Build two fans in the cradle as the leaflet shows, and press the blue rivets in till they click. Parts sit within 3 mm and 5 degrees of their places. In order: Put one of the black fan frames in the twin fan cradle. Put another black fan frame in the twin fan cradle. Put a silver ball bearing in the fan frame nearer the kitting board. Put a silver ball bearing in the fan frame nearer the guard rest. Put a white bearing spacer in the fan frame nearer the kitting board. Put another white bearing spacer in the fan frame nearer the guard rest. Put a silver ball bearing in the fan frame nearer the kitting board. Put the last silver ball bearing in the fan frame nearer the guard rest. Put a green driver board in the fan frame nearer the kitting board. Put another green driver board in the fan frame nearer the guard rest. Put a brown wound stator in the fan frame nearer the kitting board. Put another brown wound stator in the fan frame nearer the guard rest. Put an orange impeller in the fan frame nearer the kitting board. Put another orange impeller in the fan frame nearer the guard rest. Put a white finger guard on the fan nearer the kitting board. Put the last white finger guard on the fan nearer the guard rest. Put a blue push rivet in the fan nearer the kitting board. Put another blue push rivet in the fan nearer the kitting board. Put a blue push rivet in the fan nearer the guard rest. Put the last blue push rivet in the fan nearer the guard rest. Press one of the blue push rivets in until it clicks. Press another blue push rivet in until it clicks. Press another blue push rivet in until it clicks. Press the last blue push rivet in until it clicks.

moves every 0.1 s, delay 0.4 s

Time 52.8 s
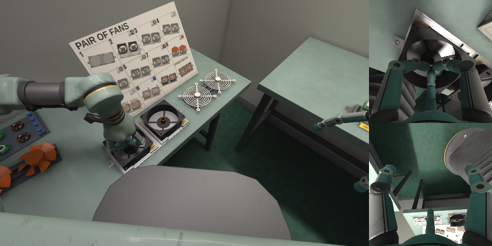C555 R595587291500600500401500484142t500418647i571541647m429541647e646542244 L455628316500600500473500596007t500513632i510495632m490496632e386563304

hold
hold
Lt500497498i497502498m504502498
Lt500501500i499500500m500501500
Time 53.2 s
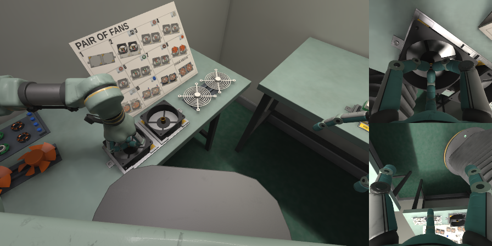C555 R595587291500600500401500484142t500418647i571541647m429541647e646542244 L455628316500600500472500596007t500512632i510495632m490496633e386564304

Lt500502500i501499500m499499500
Lt500503500i503498500m497498500
Lt500504500i504498500m496497500
Lt500505500i506497500m494496500
Lt500503500i504497500m496497500
hold
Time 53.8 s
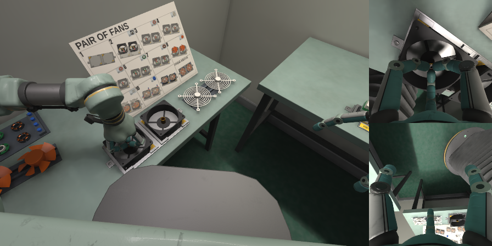C555 R595587291500600500401500484142t500418647i571541647m429541647e646542244 L455628316500600500472500596009t500514632i511495632m489495632e386564304

hold
Lm500499500
hold
hold
